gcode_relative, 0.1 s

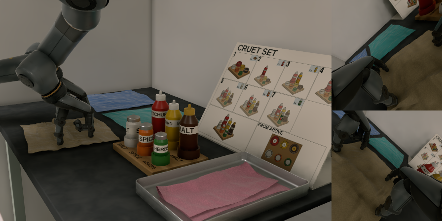R 413 -49 23, -1 -1 -100, 100 6 -1, 52, tips 17 0 123, 28 93 125, 6 44 75, -13 40 67. L 469 138 19, -6 1 -100, -100 7 6, 48, tips 17 -1 124, 27 -89 126, 6 -44 75, -13 -40 67. Base. Camera 93 -1015 390, 51 81 -28, 85 -53 1

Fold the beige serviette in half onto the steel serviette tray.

T1 G91 G1 X0.0 Y0.0 Z0.0 A0.0 B0.0 C0.0 S52.9
T2 G91 G1 X0.0 Y0.0 Z0.0 A0.0 B0.0 C0.0 S56.5
T2 M100 (index) -0.1 -1.6 -0.2
